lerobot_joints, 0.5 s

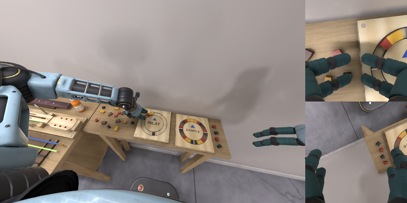R joints 107 103 -85 135 103 -108 -31, 294 -373 208, 0 1 -100, 42 91 1, 112, tips 19 -66 131, 19 66 131, -19 66 131, -19 -66 131. L joints 106 48 -125 121 -110 58 -19, 454 162 40, 29 -4 -96, -14 -99 1, 14, tips 18 15 109, 19 -15 109, -19 -15 109, -19 15 109. Torso joints 730. Base. Camera 130 13 548, 65 12 -75, 17 -98 0
{"right_j1.pos": 107.4, "right_j2.pos": 103.0, "right_j3.pos": -85.5, "right_j4.pos": 134.8, "right_j5.pos": 102.9, "right_j6.pos": -107.6, "right_j7.pos": -31.4, "right_grip.pos": 100, "right_thumb_x.pos": 18.6, "right_thumb_y.pos": -65.9, "right_thumb_z.pos": 131.1, "right_index_x.pos": 18.6, "right_index_y.pos": 65.8, "right_index_z.pos": 131.2, "right_middle_x.pos": -18.6, "right_middle_y.pos": 65.7, "right_middle_z.pos": 131.2, "right_ring_x.pos": -18.6, "right_ring_y.pos": -65.7, "right_ring_z.pos": 131.2, "left_j1.pos": 106.3, "left_j2.pos": 47.6, "left_j3.pos": -124.6, "left_j4.pos": 120.8, "left_j5.pos": -109.6, "left_j6.pos": 58.1, "left_j7.pos": -18.9, "left_grip.pos": 12, "left_thumb_x.pos": 18.5, "left_thumb_y.pos": 14.7, "left_thumb_z.pos": 109.5, "left_index_x.pos": 18.6, "left_index_y.pos": -15.1, "left_index_z.pos": 109.2, "left_middle_x.pos": -18.6, "left_middle_y.pos": -15.1, "left_middle_z.pos": 108.9, "left_ring_x.pos": -18.6, "left_ring_y.pos": 15.2, "left_ring_z.pos": 108.8, "t1.pos": 729.5, "forward.pos": 0.0, "left.pos": 0.0, "turn_left.pos": 0.0}

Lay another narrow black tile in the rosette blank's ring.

{"right_j1.pos": 107.4, "right_j2.pos": 103.0, "right_j3.pos": -85.5, "right_j4.pos": 134.8, "right_j5.pos": 102.9, "right_j6.pos": -107.6, "right_j7.pos": -31.5, "right_grip.pos": 100, "right_thumb_x.pos": 18.6, "right_thumb_y.pos": -65.8, "right_thumb_z.pos": 131.2, "right_index_x.pos": 18.6, "right_index_y.pos": 65.7, "right_index_z.pos": 131.2, "right_middle_x.pos": -18.6, "right_middle_y.pos": 65.7, "right_middle_z.pos": 131.2, "right_ring_x.pos": -18.6, "right_ring_y.pos": -65.7, "right_ring_z.pos": 131.2, "left_j1.pos": 104.9, "left_j2.pos": 49.0, "left_j3.pos": -124.8, "left_j4.pos": 120.3, "left_j5.pos": -106.8, "left_j6.pos": 62.9, "left_j7.pos": -8.7, "left_grip.pos": 12, "left_thumb_x.pos": 18.5, "left_thumb_y.pos": 14.2, "left_thumb_z.pos": 109.4, "left_index_x.pos": 18.6, "left_index_y.pos": -14.4, "left_index_z.pos": 109.3, "left_middle_x.pos": -18.6, "left_middle_y.pos": -14.6, "left_middle_z.pos": 108.8, "left_ring_x.pos": -18.6, "left_ring_y.pos": 15.4, "left_ring_z.pos": 108.8, "t1.pos": 729.5, "forward.pos": -0.1, "left.pos": -0.1, "turn_left.pos": 0.0}
